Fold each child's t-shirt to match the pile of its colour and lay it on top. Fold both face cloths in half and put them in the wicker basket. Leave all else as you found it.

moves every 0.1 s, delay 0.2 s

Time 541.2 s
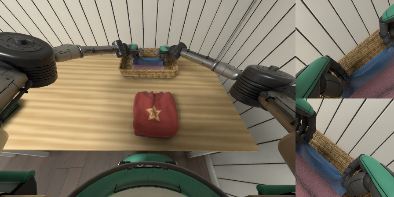C555 R521603406485593534482463591001t512544622i517559626m503560627r487550622l472553609e574555294 L480603406515593534481537409000t518455622i519438627m504441625r488447622l473445609e428539298 E500549

R500490508506500500500 L499490508506500500500
R500490507507500500500 L499490508506500500500
R500490507507500500500l500499500 L499489508506500500500
R501490508505500500500 L500489508506500500500
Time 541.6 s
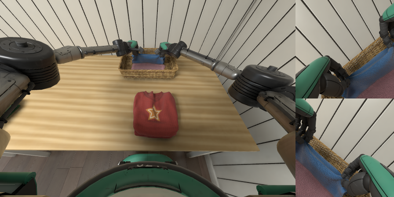C555 R521599410485589543481455587001t512544622i517559626m503560627r487550622l472553609e573555294 L479599410515589542482545412000t518455622i519438627m504441625r488447622l473445609e428541298 E500549

R501489509505501500500 L500489508505500500500
R501488510505501500500 L500488509505500500500
R500488509505500500500 L499487510505500500500
R501487509505500500500 L499488509505500500500
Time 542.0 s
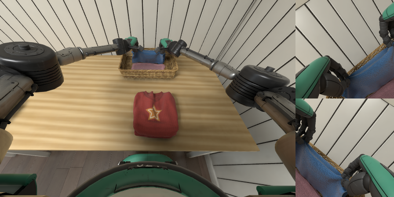C555 R521594414485586549482449584000t512544622i517559626m504560627r487550622l472552609e571555295 L479594414515586549481551416000t518454622i519438627m504440625r488447622l473445609e429543298 E500549

R501488509505500500500 L500488509505500500500
R501489509505500500500 L500488509505500500500
R501490508505501500500 L500489508505499500500
R500491507505501500500 L500491506505499500500
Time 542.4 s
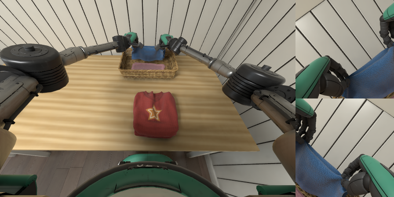C555 R521589418485582555481443580000t512544622i517559626m504560627r487550622l472552609e569555296 L479589418515582555481557420000t518454622i519438627m504440625r488447622l473445609e431544298 E500549

R501494505504500500500 L499493505505500500500
R500496503
hold
hold
